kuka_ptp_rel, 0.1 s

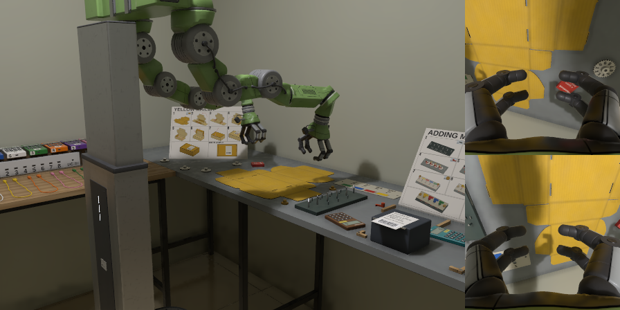R joints 5 33 50 2 48 -104 -63, 646 -186 128, 0 26 -97, 1 97 26, 45, tips 18 -30 130, 18 31 130, -18 31 130, -18 -31 130. L joints 4 36 21 43 58 -123 -49, 648 171 128, 0 -26 -97, 0 97 -26, 45, tips 18 31 131, 18 -30 130, -18 -30 130, -18 30 130. Torso joints 775. Base. Camera -642 -1294 510, 61 77 -22, 78 -62 -1

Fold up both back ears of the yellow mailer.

R: PTP_REL {A1 -0.01, A2 0.23, A3 -0.69, A4 0.13, A5 -0.19, A6 0.43, A7 -0.27}
R: GRIP(44.6)
L: PTP_REL {A1 -0.04, A2 0.02, A3 -0.04, A4 -0.45, A5 -0.46, A6 0.73, A7 -0.52}
L: GRIP(45.8)
SET_torso({t1 -9.1})
